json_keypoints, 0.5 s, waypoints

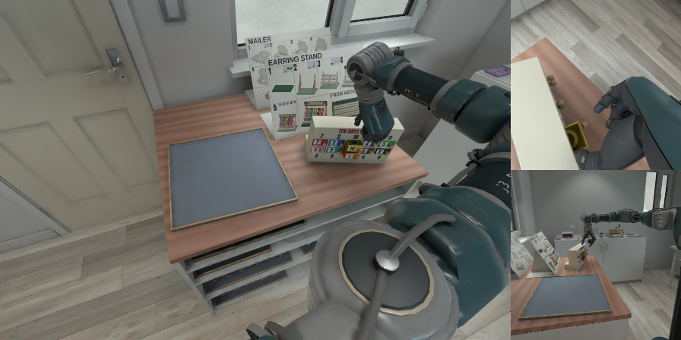R 193 -694 996, 28 -34 -90, -93 15 -35, 36, tips 15 12 124, 15 81 125, 6 44 74, -10 40 66, -22 39 59. Base. Head -50 48. Camera 101 -67 1421, 43 -51 -74, -77 -64 0
{"arm": {"points": [160.0, -652.2, 1103.6, 219.2, -697.8, 1005.7, 167.7, -689.3, 986.4], "thumb": [14.6, 11.9, 124.0], "index": [15.1, 81.4, 125.4], "middle": [6.1, 43.5, 74.2], "ring": [-9.9, 40.4, 65.5], "little": [-21.6, 39.5, 59.3]}, "base": [0.0, 0.0, 0.000], "head": [-0.872, 0.833]}

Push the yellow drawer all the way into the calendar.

{"arm": {"points": [165.5, -656.3, 1096.4, 225.9, -713.7, 1005.8, 184.6, -688.6, 979.1], "thumb": [14.7, 11.9, 124.0], "index": [15.1, 81.6, 125.5], "middle": [6.1, 43.7, 73.9], "ring": [-10.0, 40.9, 65.0], "little": [-21.3, 39.5, 59.0]}, "base": [0.1, -0.1, 0.000]}
